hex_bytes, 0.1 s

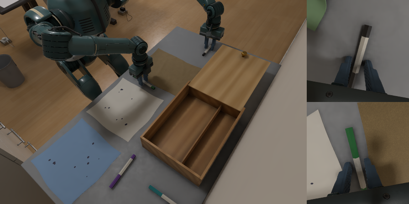R -93 724 662, 0 100 1, 64 0 77, 26. L 259 725 891, 3 100 -1, -81 3 58, 26. Base. Camera 739, -5 80 59, 100 6 0

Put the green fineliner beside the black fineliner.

800800800800800800CCA800800800800800800CCD800800800
